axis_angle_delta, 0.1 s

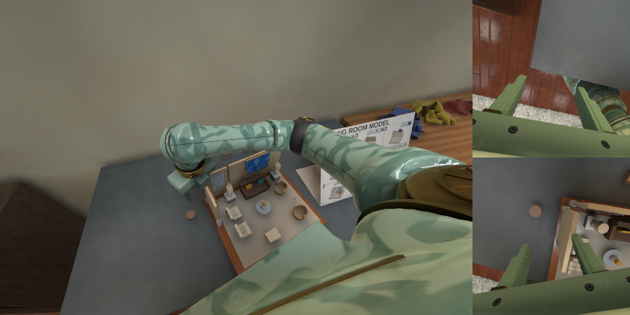R 391 -70 213, 11 2 -99, 34 -94 2, 58. L 337 330 320, 0 1 -100, -21 -98 -1, 70. Base. Head -30 49. Camera 109 -39 652, 57 -33 -75, -50 -86 0

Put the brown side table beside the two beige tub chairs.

right position: 1.8 3.0 -2.6; rotation: -0.10 0.39 -0.91 8.8
left position: 0.0 0.0 0.0; rotation: -1.00 -0.02 -0.05 0.1
base: 0.0 0.0 0.0
